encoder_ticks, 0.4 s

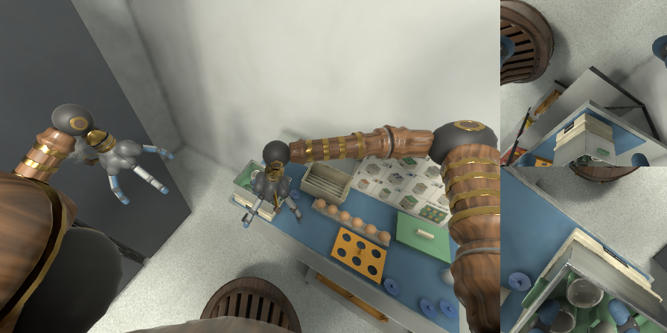R joints 23 85 -108 120 76 -77 38, 480 24 987, 0 -1 -100, 47 88 -1, 180, tips 0 -141 158, 140 0 160, 1 58 179, -57 0 179. L joints -74 -61 98 130 84 -103 -93, 419 478 1095, 9 -26 -96, 44 88 -20, 195, tips 0 110 179, 110 0 179, 0 -110 179, -110 0 179. Torso joints 449. Base. Camera 109 20 1686, 59 13 -79, 22 -98 0
2309,3013,816,3416,2914,1169,2477,180,0,-141,158,140,0,160,1,58,179,-57,0,179,1202,1350,3158,3526,3005,874,989,195,0,110,179,110,0,179,0,-110,179,-110,0,179,449,0,0,2048

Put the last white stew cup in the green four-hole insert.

2433,3069,851,3523,2960,1152,2519,180,0,-141,158,140,0,161,1,58,179,-57,0,179,1201,1350,3159,3527,3006,874,991,195,0,110,179,110,0,179,0,-110,179,-110,0,179,449,0,0,2048
